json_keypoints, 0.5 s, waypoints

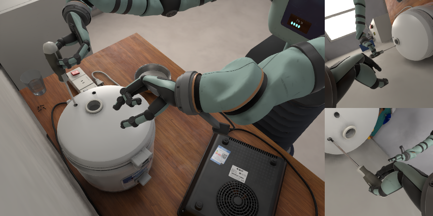R 743 -270 406, 96 25 -9, -25 97 -6, 23, tips 14 20 105, 20 56 106, 5 55 105. L 724 -47 427, 85 -25 -47, 28 96 0, 15, tips 13 -20 104, 13 -59 105, 5 -37 62. Camera 834 185 778, -39 -45 -80, -76 65 1
{"right": {"points": [627.0, -299.5, 417.1, 748.2, -290.7, 407.7, 737.3, -249.0, 405.2], "thumb": [14.4, 19.9, 104.7], "index": [20.2, 56.0, 105.6], "middle": [5.5, 55.3, 105.1]}, "left": {"points": [622.2, -16.7, 482.9, 728.9, -29.6, 426.7, 719.0, -63.5, 426.7], "thumb": [12.8, -19.9, 104.4], "index": [12.6, -59.0, 105.0], "middle": [5.0, -36.8, 62.5]}}

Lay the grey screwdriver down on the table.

{"right": {"points": [626.5, -302.3, 417.3, 745.9, -286.4, 407.4, 738.7, -259.0, 405.7], "thumb": [14.4, 37.9, 99.7], "index": [18.8, 46.7, 103.3], "middle": [5.5, 49.5, 103.1]}, "left": {"points": [621.7, -16.5, 482.4, 728.5, -29.6, 426.5, 718.7, -63.3, 426.6], "thumb": [13.0, -19.9, 104.4], "index": [13.1, -60.0, 105.3], "middle": [4.9, -36.2, 62.0]}}
